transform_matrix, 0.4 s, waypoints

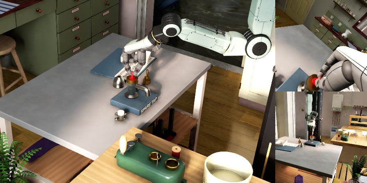R 428 299 141, 5 2 -100, 96 29 5, 0, tips 19 47 148, 22 69 150, 8 54 76, -13 52 67. Base. Camera -598 1517 1029, 54 -66 -52, -76 -65 5
matrix: -0.287 0.957 0.052 0.428 0.958 0.286 0.016 0.299 0.001 0.055 -0.999 0.141; gripper: 0.000; thumb: 0.019 0.047 0.148; index: 0.022 0.069 0.150; middle: 0.008 0.054 0.076; ring: -0.013 0.052 0.067
base: 0.000 0.000 0.000

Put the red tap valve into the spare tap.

matrix: -0.286 0.957 0.053 0.428 0.958 0.286 0.017 0.299 0.001 0.055 -0.998 0.134; thumb: 0.020 0.056 0.145; index: 0.022 0.060 0.147
